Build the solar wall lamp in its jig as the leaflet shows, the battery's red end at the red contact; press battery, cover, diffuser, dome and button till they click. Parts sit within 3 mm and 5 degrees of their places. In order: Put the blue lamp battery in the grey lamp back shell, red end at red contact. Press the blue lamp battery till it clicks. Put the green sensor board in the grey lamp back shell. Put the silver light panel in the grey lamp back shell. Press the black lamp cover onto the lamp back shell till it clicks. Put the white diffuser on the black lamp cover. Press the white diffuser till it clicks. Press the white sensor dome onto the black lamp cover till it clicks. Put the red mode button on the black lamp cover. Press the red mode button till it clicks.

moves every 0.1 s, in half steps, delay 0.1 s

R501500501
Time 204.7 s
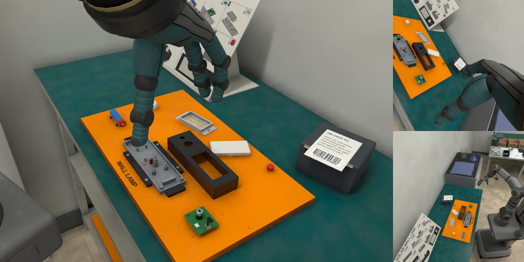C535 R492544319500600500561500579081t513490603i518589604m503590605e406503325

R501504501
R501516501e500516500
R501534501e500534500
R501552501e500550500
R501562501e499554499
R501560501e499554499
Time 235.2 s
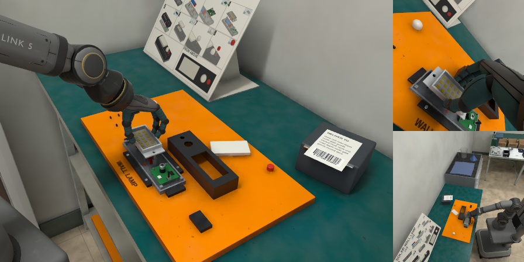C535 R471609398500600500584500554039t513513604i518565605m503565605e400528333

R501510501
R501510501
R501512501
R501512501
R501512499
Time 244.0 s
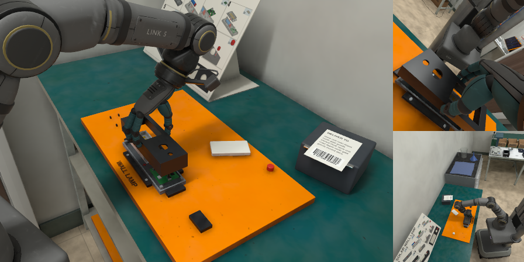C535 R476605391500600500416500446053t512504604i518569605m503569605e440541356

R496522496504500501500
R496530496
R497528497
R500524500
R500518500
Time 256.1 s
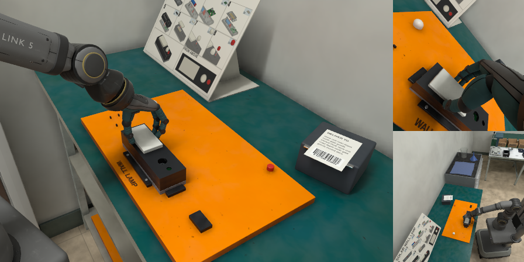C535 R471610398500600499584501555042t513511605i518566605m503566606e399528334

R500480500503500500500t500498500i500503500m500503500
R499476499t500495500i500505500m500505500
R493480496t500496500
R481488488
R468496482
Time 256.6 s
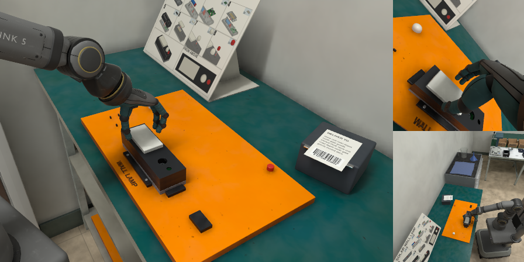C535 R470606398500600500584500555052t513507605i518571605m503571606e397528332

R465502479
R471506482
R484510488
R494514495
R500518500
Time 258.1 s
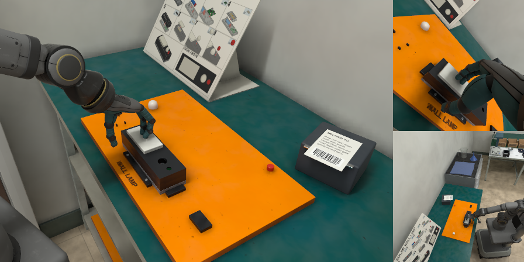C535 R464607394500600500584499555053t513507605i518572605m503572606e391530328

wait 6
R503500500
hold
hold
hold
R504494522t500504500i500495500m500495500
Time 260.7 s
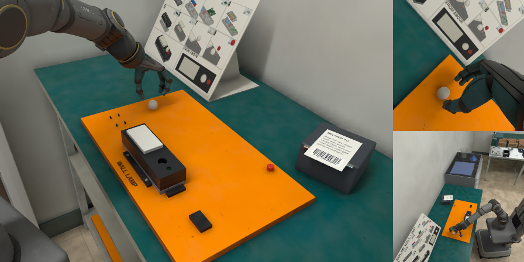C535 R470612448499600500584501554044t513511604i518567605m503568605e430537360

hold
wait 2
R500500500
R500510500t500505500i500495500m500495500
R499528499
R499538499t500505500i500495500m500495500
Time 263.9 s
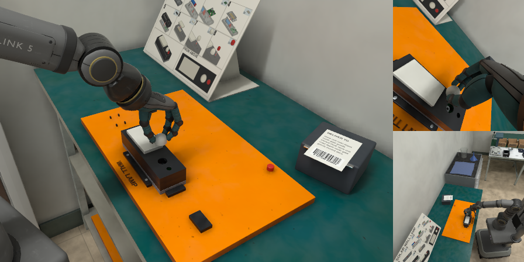C535 R480603387500600501584500555017t512523604i518552605m503553605e397528334

R507524471
R503516487
Rt501507498i499496499m500497499
R501502499
Rt502508498
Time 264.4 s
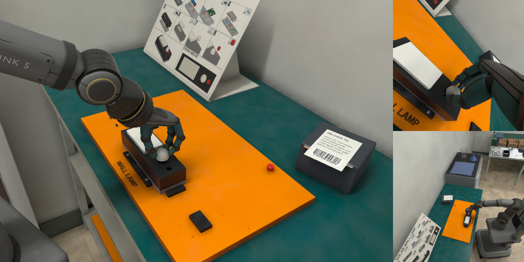C535 R481607382500600500584500555017t512523604i518553605m503553605e397528332

hold
R501502501
R500506503
R500508503
R500508503
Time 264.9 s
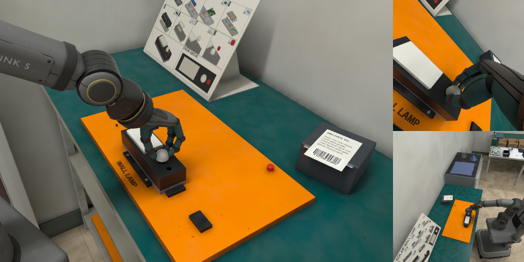C535 R481607382500600500584500555018t513523604i517553605m503553605e398528333

R501506501
R501506501
R501506501
Rt500508498i500495498
R501504501
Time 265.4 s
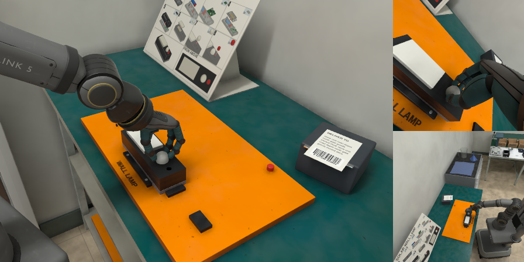C535 R481609382500600500584500555017t513523604i517553605m503553605e399528333

hold
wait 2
Rt501513497i499492498m501496499
R500506500t502521493i499487495m501493497
R500510500t502523492i499486495m501492497
R503514500t502525491i500484494m500491497
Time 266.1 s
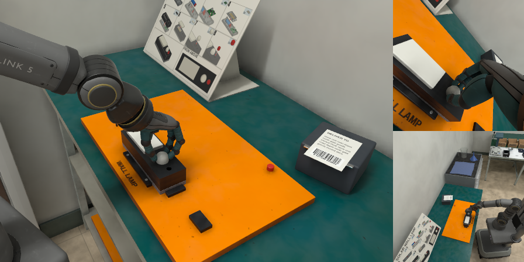C535 R481609382500600500584500555016t513524604i517552605m504553605e399528333

R503518500t502527489i500482493m500490496
R503520500t503530487i499481492m500489496
R500520500
R500520500t503531486m501490496
hold
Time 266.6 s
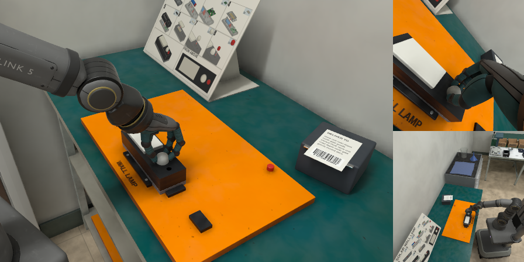C535 R481610382501600500584499555015t512524604i517551605m503552605e399527333

R501518499
R501514499
R501508499
R501502499
R501500499
R501500499
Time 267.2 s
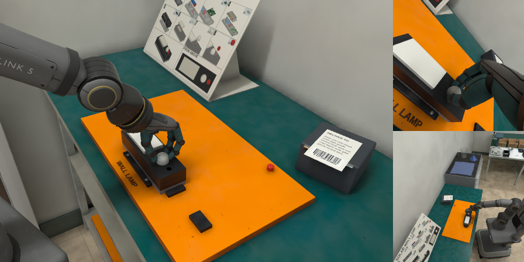C535 R481609382500600500584500555015t512524604i516551605m503553605e399528333

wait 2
R501500499t503523491i500485494m501492496
Rt501508498i500495498m500497499
R501498499t500499500i500501500m500501500
Rt500499500i500501500m500501500
Rt500498500i500501500m500502500
R503492500t500498500i500502500m500502500
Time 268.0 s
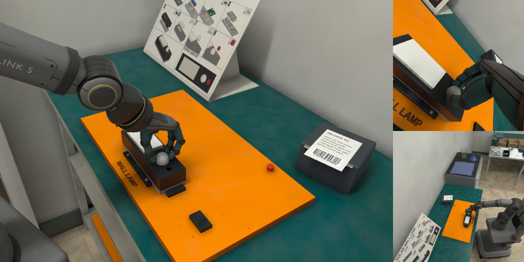C535 R481609382500600500584500555020t512522604i516554605m503555605e399528333

R504472501t500495500i500506500m500506500
R514452502t500494500i500508500m500507500
R548456506t500496500i501507500m500505500
R589476512
R620498516i501501500
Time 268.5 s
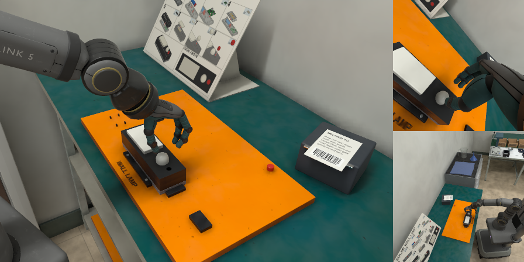C535 R488602383500600500584500555033t512517604i517562605m503562605e402527334

R633512516t501500500
R636520516
R636524516
R631526515500502497500
R624528514
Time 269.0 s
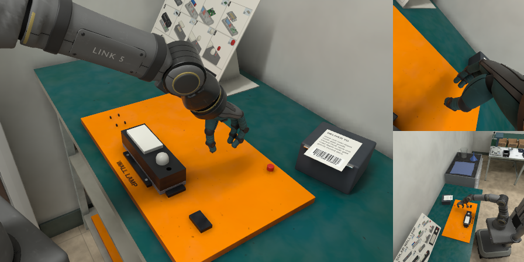C535 R514605386499600500584501555033t513517604i518562605m503562605e423530342

R610530512
R594530511
R570528509
R550526507
R529518504
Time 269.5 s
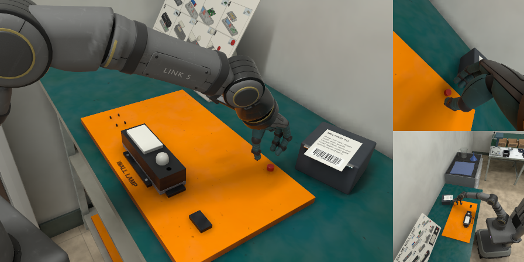C535 R536612388499600499584501554033t513517604i518562605m503562605e445541348

hold
hold
hold
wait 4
R497498500
hold
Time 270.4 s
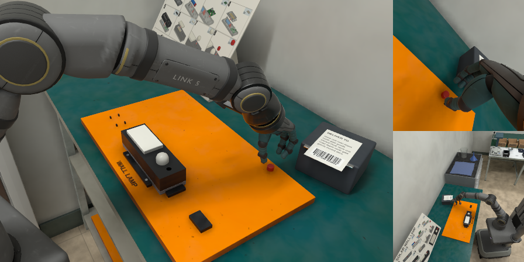C535 R537613388500600500584500554033t513517604i518562605m503562605e446542348

hold
hold
R503520500t500502500i500498500m500497500
R503538500t500508500i500492500m500491500
R501542499t500511500i500489500m500488500
R500530500t500511500i500489500m500492500
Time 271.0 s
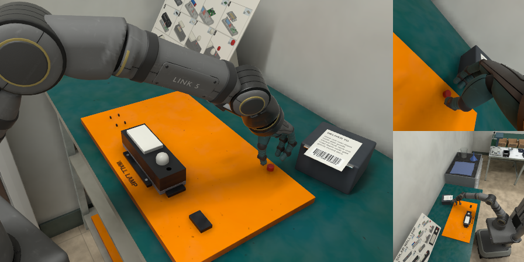C535 R537617388500600500584500554024t513520604i518558605m503557606e447543348

R500516500t500504500i500495500m500494499
Rt500503500i500496500m500497500
Rt500500499i500499500m500499500
Rt500505498i500496498m500499499
Rt500507498i500495498m501498499
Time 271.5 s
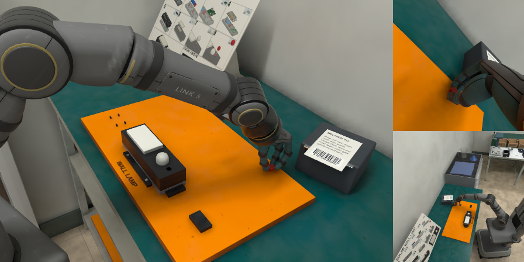C535 R537619388500600500584500554010t513527604i518550606m503550606e448544348

hold
R500500500i500497499
Rt501506499
Rm500497499
R497498500
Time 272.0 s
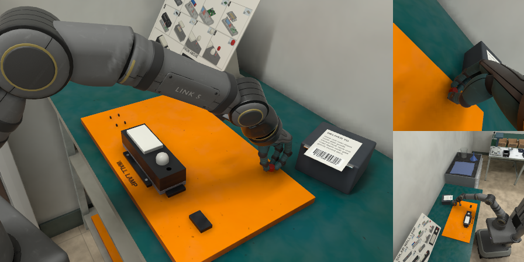C535 R537620388500600500584500554009t513528604i518549605m504550605e448544348

R484490497
R466478494
R437468487
R412464481
R394464475t501507498i499496499
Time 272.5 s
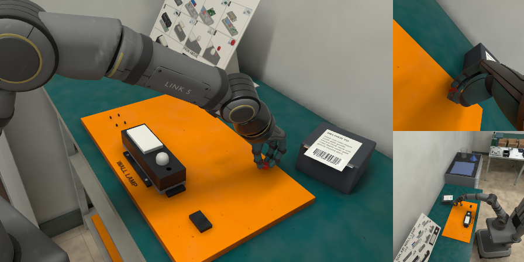C535 R530616386500600500584500554009t513528604i518549605m504549605e439537346

R386464471t501508497i499495498
R384466471t501509497i499494498m500496498
R382468473
R385472473500500503500
R391476475
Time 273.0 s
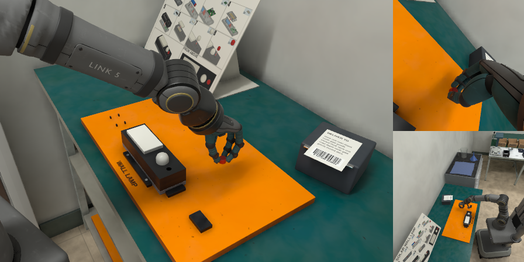C535 R505608381501600500584499554008t513529604i517549605m504549605e416528339

R404484479
R418492481
R438504485
R458510490
R477512496
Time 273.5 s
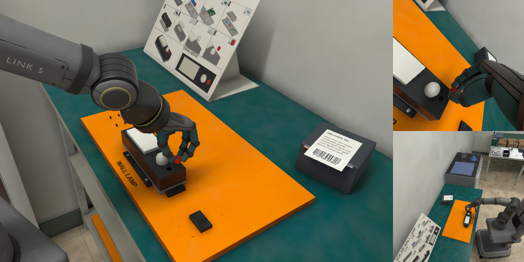C535 R487606377501600500584499554008t513529604i517549605m504549605e399528333

hold
hold
hold
R503502500
R503506500
R501508501
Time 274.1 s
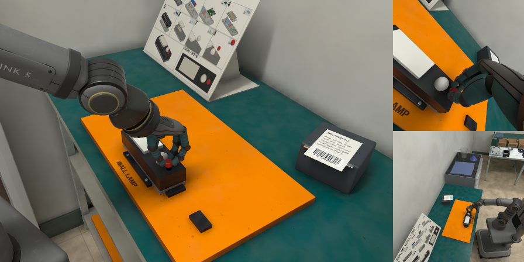C535 R485608376500600500584500554008t513529604i517549605m504549605e398528333

R501508501
R501506501
R501506501
R501506501
hold
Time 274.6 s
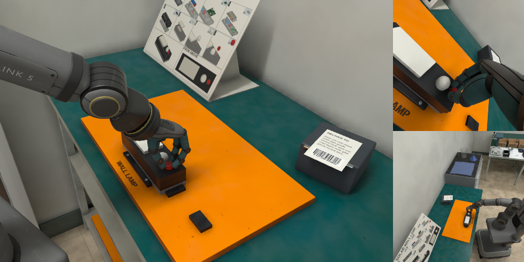C535 R485609376500600500584500554008t513529604i517549605m504549605e399528333

hold
hold
Rt501506498i500496499m500497499
Rt500502500i500499500m500499500
R500498500t500499500i500501500m500501500
R500496500t500499500i500501500m500501500
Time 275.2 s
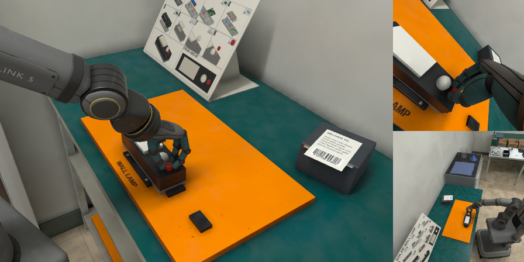C535 R485609376500600500584500554010t513527604i518550605m503550605e400528333

R500488500t500498500i500502500m500502500
R503480500t500498500i500503500m500503500
R501476499t500497500i500504500m500504500
R498480496m500504500
R494488489t500498500i500503500m500503500
